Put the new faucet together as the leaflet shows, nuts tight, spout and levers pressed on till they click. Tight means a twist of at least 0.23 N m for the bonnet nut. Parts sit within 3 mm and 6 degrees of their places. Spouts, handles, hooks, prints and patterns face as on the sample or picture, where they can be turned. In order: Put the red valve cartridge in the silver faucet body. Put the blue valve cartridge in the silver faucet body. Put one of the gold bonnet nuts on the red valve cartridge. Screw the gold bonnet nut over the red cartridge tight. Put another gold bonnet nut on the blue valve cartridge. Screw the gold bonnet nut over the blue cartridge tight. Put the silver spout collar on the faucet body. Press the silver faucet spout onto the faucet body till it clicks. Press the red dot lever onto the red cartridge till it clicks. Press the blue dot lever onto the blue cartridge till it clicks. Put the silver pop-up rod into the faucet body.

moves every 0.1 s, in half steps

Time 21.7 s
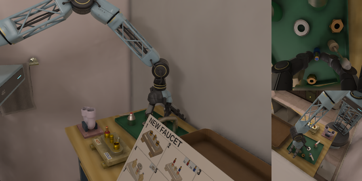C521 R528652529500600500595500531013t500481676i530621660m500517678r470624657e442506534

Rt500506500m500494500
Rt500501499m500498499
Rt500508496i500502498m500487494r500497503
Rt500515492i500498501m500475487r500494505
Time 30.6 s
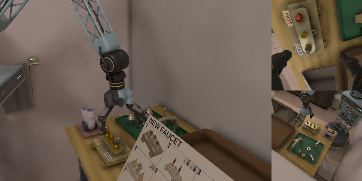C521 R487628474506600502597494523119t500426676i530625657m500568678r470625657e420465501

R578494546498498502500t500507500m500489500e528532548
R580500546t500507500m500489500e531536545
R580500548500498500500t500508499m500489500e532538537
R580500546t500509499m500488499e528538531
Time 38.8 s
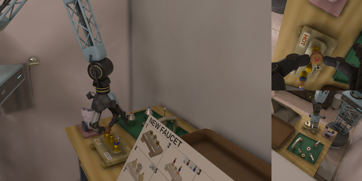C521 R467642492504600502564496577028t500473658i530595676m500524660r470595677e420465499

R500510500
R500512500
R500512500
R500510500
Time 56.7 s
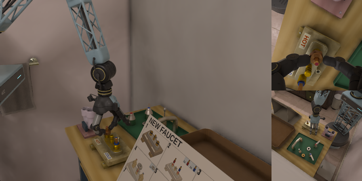C521 R467645492500600500570499572027t500473658i530610668m500524660r470610669e423468503

R498502500500618502500i500492505
R498502500498616500500i500492504e500512563
R498502500498616500500i500492504
R498502500500616500500i500493504e499516567
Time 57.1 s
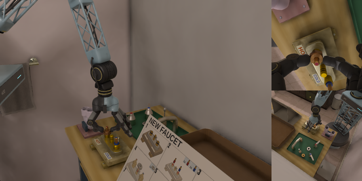C521 R467645492500600500600500496027t500473658i530601673m500524660r470602674e423470515

R498502500500610500500
R498502500500576500500i500496503
hold
hold
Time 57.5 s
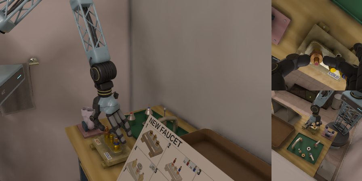C521 R467645492501600500588500453027t500473658i530597676m500524660r470602674e423473523

hold
R498500500t500504498i500499500m500492497r500504498
R498500500500492502500t500501500i500501500m500498500r500501500
R498500500500454500500t500499500m500501500
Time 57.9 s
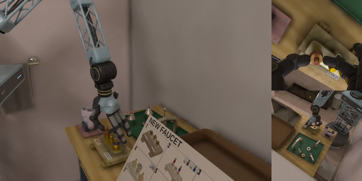C521 R467645492500600500590500457027t500474658i530596676m500524661r470604673e423473523

R498502500500412500500
R500500498500388500500t500498500m500502500
R500500500500384500500t500497500i500499500
R500500502500382500500t500496500i500504497m500504500r500505497
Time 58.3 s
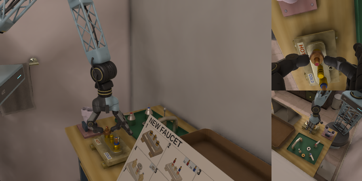C521 R467645492500600500594500533031t500472658i530596676m500526661r470601675e423470512

R500500500500382500500i500505497m500504500
R502500498502382500500i500509495r500508495e502494447
R500500498502384500500i500515491m500501499r500508494
R500500500500384500500i500516490r500514490
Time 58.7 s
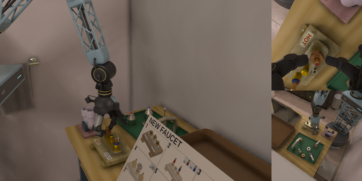C521 R467645492500600500537500593037t500469657i530609669m500529660r470608670e424469501

R500500500500388500500i500515489m500499500r500510492
R500500500500424500500i500511491r500510493
Ri500508494
Ri500505496r500505496
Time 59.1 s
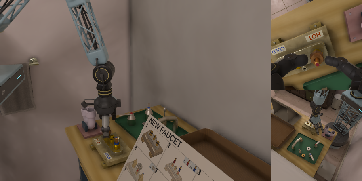C521 R467645492500600500493500600036t500469658i530623658m500529660r470618663e424468495

Rr500507493
Rt500502500i500501499m500498500r500507494
R500500500500500500500t500505500m500495500
Rm500495500
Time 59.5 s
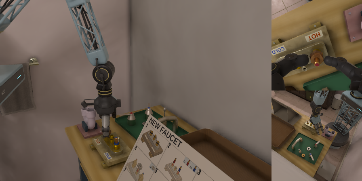C521 R467645492500600500494500600031t500471658i530625657m500526660r470625657e424468495

Rt500504500m500495500
Rt500503500m500495500
Rt500503500m500500499
Rt500499500m500497499
Rt500502498i500496504m500493496r500497503
Rt500504497i500493506m500488495r500493506
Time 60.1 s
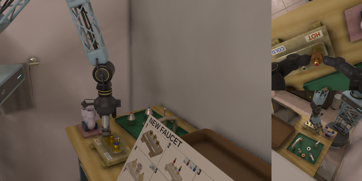C521 R467645492500600500494500600027t500473658i530624657m500524660r470625657e424468495

Rt500505497i500493506m500487494r500491508
R500498498500506500500t500507497i500492506r500492507
R500498498500542500500i500492506r500492506
R500500498500586500500i500492506r500492506
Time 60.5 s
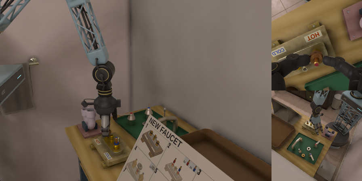C521 R467645492500600500498500600026t500473658i530616664m500523660r470616664e424468496

R500500498500614500500i500492505m500487494r500494504
R500500498500620500500i500492505e500504555
R500500498500620500500i500492505
R500500500500618500500i500492505r500497502
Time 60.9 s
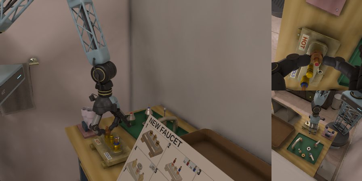C521 R467645492500600500576500564026t500474658i530605671m500523660r470608670e424469506

R498500498500618500500
R498500500498618500500
R498500500498616502500e497516570
R498500500500610500500
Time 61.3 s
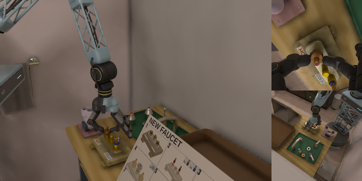C521 R467645492500600500599500485025t500474658i530600675m500522660r470605672e424472518

R498500500500576500500
R498500500500532500500
hold
hold
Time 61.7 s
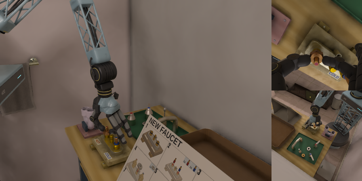C521 R467645492500600500588500453024t500475658i530600675m500522660r470605672e423473523

Rt500503498m500492497
R498498502500492500500t500501500m500499500e499500504
R498500502500454500500t500499500m500501500e499494484
R498502502500412500500
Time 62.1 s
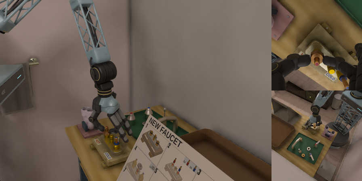C521 R467645492500600500596500471026t500475657i530600675m500524660r470605672e423473522

R500502500500388500500t500498500m500501500
R500500500500382500500t500498500
R500500502500380500500t500495500m500503499
R500500500500382500500t500496500m500504499e502490445
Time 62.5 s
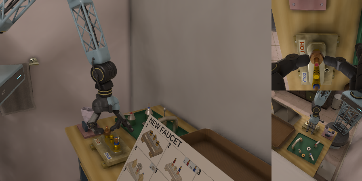C521 R467645492500600500585500553031t500471657i530600675m500526660r470605672e424470510

R500500498502382500500
R500498500502382500500i500508495m500502500r500506496
R500498500500382500500i500514491r500510493e499496453
R500500500500388500500i500519487r500510493
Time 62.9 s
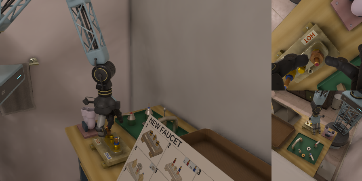C521 R467645492500600500516500599036t500469657i530609669m500529660r470612668e424468498

R500500500500426500500i500515489r500509493
Ri500512491r500509493
R500500500500496500500i500507494r500509493
Rr500507494
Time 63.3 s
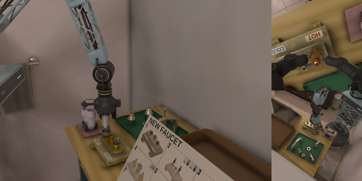C521 R467645492500600500493500600036t500469657i530623659m500529660r470621660e424468494

R500500500t500502500i500502498m500499500
Rt500505500m500496500
hold
Rm500496501
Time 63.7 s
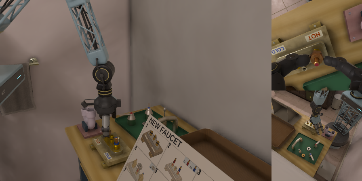C521 R467645492500600500493500600029t500473657i530624657m500525660r470624658e424468494

Rt500498501m500496501
Rt500498500m500499500
Rt500501499i500498502m500496498r500499500
Ri500494505r500497502
Rt500504499i500493506m500495498r500496503
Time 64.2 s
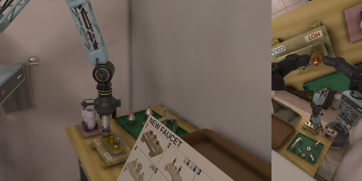C521 R467645492500600500493500600029t500472657i530621660m500524660r470618662e424468495

Ri500493506r500498501
R500500498500506500500i500493506m500494498r500501500
R500500500500544500500t500504498i500494504m500493497r500501499
R500502500500586500500i500497502m500492496r500501499e501502538
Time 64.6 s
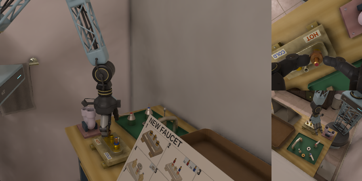C521 R467645492500600500514500599028t500473658i530613667m500524660r470616665e424468496

R500502500500612500500t500505498i500499501m500490496r500496502
R500502500500618500500t500506498i500495503r500493505
R500502498500618500500m500489496r500492505
R500502498500618500500t500507497i500496503m500488495r500492505e499510559
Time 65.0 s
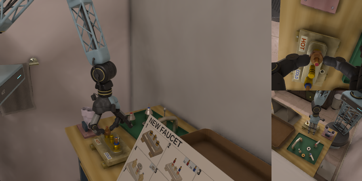C521 R467645492500600500583500556028t500473658i530608670m500524660r470608669e424469505

R500502498500618500500i500494503r500493504
R498502500498616500500i500494503m500487494r500492504
R498502500498614502500i500497502r500493504
R498502500500610502500i500495503r500493503
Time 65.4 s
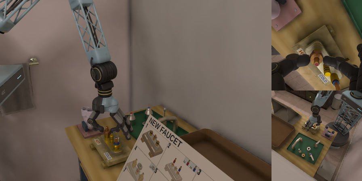C521 R467645492500600500597500476028t500473658i530604672m500524660r470600674e423472518

R498502498500576500500r500494503
R498502498500534500500i500498501m500487495
Ri500499500
hold
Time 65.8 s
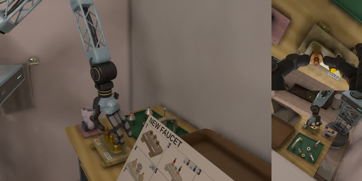C521 R467645492500600500588500452028t500473658i530600674m500524660r470595676e423473523

Rm500489496
R498500500t500503499m500495498
R498500500500494500500t500499500i500501500m500500501
R498500500500460500500m500501500e502496487
R498502500500418500500t500498500
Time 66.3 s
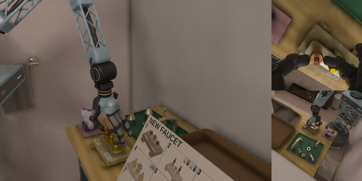C521 R467645492500600500589500455028t500473658i530600674m500525660r470595676e423473522

R500502500500392500500t500498500m500502500
R500500498500384500500t500497500m500503500
R500498500500382500500i500505497m500503500r500507496
R500500502500382500500i500513492r500517491
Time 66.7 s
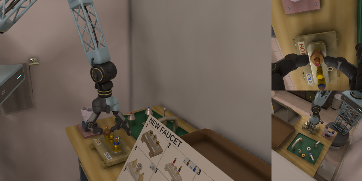C521 R467645492500600500592500540034t500470658i530601674m500527660r470596676e424470511

R500500500502382500500i500513491r500517491
R500500500502384500500i500512491r500516490e500494447
R500498498502384500500i500511492r500512491
R500500502500384500500i500510492r500510492
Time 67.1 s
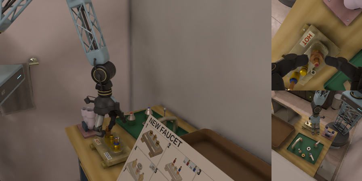C521 R467645492500600500531500595036t500469658i530617663m500528660r470616664e424469499

R500500500500416500500i500507494r500508493
R500500500500462500500i500504496
Rr500503497
Ri500502499
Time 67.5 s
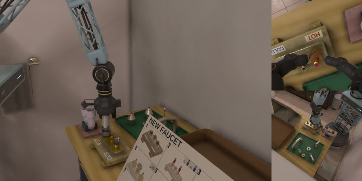C521 R467645492500600500493500600036t500469658i530624657m500528660r470624658e424468495

Rt500501500m500499500
Rt500504500m500495500
Rt500505500
Rm500495500
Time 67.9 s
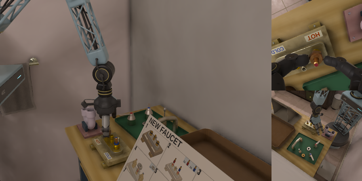C521 R467645492500600500494500600030t500472658i530625657m500525660r470624657e424468495

Rt500499500m500495500
R500500500t500500499m500497498
Rt500503498i500497503m500493496r500495504
Rt500502499i500495505m500496498r500494505
R500500498500502500500t500504499i500494505m500494498r500493505
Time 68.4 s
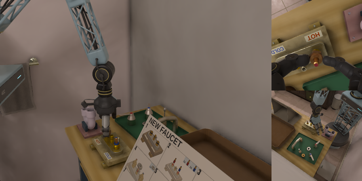C521 R467645492500600500494500600028t500472658i530623659m500523660r470621660e424468495

R500500498500534500500i500494505m500493498r500494505
R500500498500580500500t500505498i500495504m500492497r500494505
R500500500500610500500m500491496r500494504
R500502500500618500500t500505498i500498501m500490496r500492505e501506557
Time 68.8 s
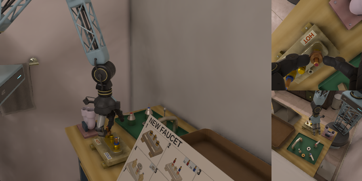C521 R467645492500600500539500592028t500472658i530614666m500524660r470614665e424469500

R500502500500618500500t500506497i500499501m500489495r500492505
R500502500498618500500i500499501m500488495r500494504
R498502498498618502500t500507497i500500499r500494504
R498502498500618500500i500499500m500487494r500493504
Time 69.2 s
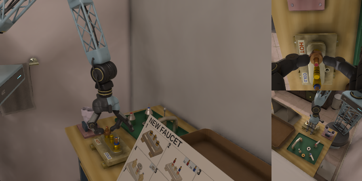C521 R467645492500600500591500541028t500472658i530611668m500524660r470606670e424470512

R498502498500616500500i500498501r500492504
R498502498500614500500i500492505r500492504e499518567
R498502500498584502500
R498502500498540500500
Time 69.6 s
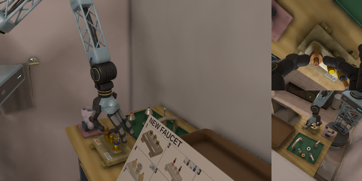C521 R467645492500600500590500457028t500473658i530604672m500524660r470597675e423473524

hold
hold
R498500500t500505498i500499500m500491496
R498500500500490500500t500501499i500499500m500497499
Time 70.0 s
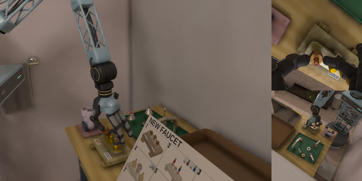C521 R467645492501600500588499453028t500473658i530601674m500524660r470596676e423474525

R498500500500454500500t500499500i500501500m500501500
R498502500500414500500
R498502500500388500500t500498500m500501500
R500500498502382500500t500498500m500502500
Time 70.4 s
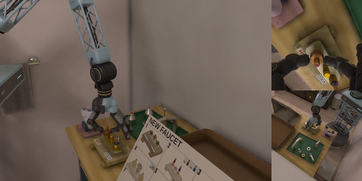C521 R467646492500600500600500502029t500472658i530603674m500525660r470596676e424471516

R500498500502382500500t500496500m500504500
R500498500500382500500t500497500
R500500500500382500500m500503500e502494455
R500500500500382500500i500508495m500501500r500513493
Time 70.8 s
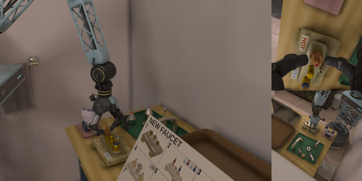C521 R467645492500600500564500577036t500469658i530602674m500528661r470596676e424469504

R500500500500384500500i500513491r500520489
R500498498500388500500t500500501r500520488
R500500500500426500500t500501500i500507495r500515489
R500500500500470500500t500501500i500514489r500510492
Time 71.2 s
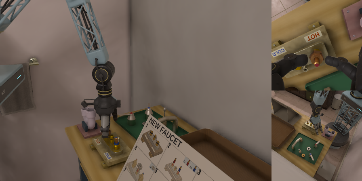C521 R467645492500600500495500600037t500469658i530612668m500529661r470617664e424468495

Rr500507494
Ri500508493
Rt500501500i500505495m500498499r500501499
Rt500505500i500503497m500495499r500502498
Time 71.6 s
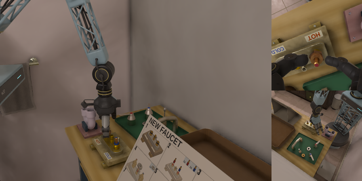C521 R467645492500600500493500600036t500469658i530621661m500529660r470622660e424468495

Rm500495500
Rm500495500
Rt500503500m500495500
Rt500499500m500499500
Rt500502498i500502498m500494497r500501499
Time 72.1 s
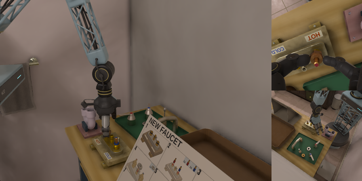C521 R467645492500600500494500600028t500473658i530620661m500524661r470621660e424468495

Rt500504497i500498501m500490495r500497502
R502500500500506500500t500506497i500494505m500488495r500493505
R500500498500542500500t500507497i500493505m500487495r500493506
R500500498500586500500i500495504r500495503
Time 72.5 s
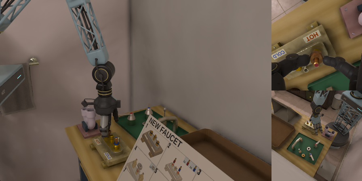C521 R467645492500600500513500599028t500473658i530612667m500524660r470611668e424469496

R500500500500612500500i500496503r500498501
R500500500500620500500t500507497i500495504m500487494r500497502e501506557
R500502498500620500500i500497502r500493504
R500502498500618500500
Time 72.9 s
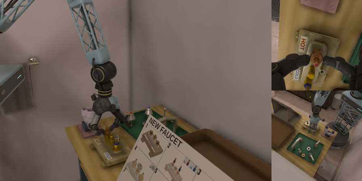C521 R467645492500600500583500556028t500473658i530608670m500524660r470606671e424469506

R500502498500618500500
R500502498500618502500i500499501r500495502e499516567
R498502500498616502500r500495502
R498502500498610500500i500499500r500495502
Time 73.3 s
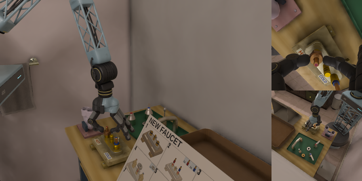C521 R467645492500600500597500476028t500473658i530607671m500524660r470599674e424472519

R498502500500576500500r500495502
R498502500500534500500
hold
hold
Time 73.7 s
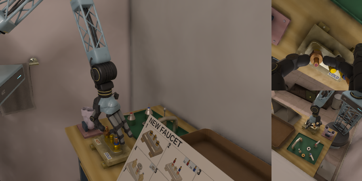C521 R468645492500600500588500452028t500473658i530601674m500524660r470595676e423474524

R498500500t500506497m500489495
Rt500503499i500503499m500495498
Rt500499500i500501500m500500501
R498502500500490500500m500501500
R498502500500454500500t500498500i500498501m500501500
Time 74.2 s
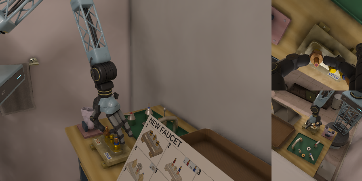C521 R467645492500600500589500455028t500472658i530602674m500524661r470595676e423474524

R498502500500414500500t500498500m500502500
R500500498500390500500t500497500i500503498m500503500r500506497
R500498498500382500500t500497500i500503498m500505500
R500498500502382500500i500510494m500503499r500512494e501488443
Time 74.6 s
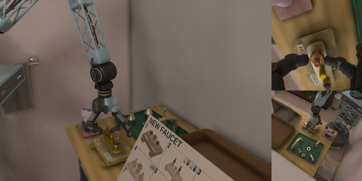C521 R467646492500600500597500524034t500470658i530603673m500527661r470599674e424471513

R500498500502382500500t500499500i500515490r500515492
R500500500500382500500r500516490
R502500500500384500500r500515489
R500500500500384500500i500505495r500511491
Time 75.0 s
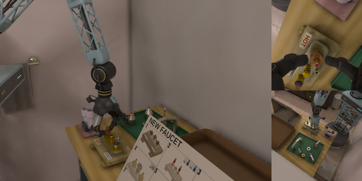C521 R467646492500600500546500589037t500469658i530616664m500529660r470616664e424469502

R500498498500388500500i500505496r500508494
R500500500500426500500i500505496
R500500500502470500500r500502498
Ri500505496
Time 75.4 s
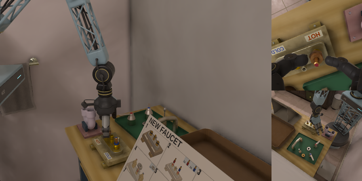C521 R467646492500600500493500600037t500469658i530620661m500529660r470624658e424469495

Ri500504496
Rt500502500m500499500r500501499
Rt500505500m500495500
hold
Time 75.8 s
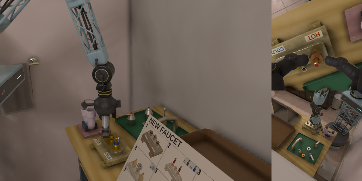C521 R467646492500600500494499600034t500470658i530621661m500528660r470624657e424469494

Rt500504500m500495500
Rt500503500m500495500
Rt500498500m500500501
Rt500502498i500503497m500493497r500498502
Rt500507495i500499500m500485492r500494505
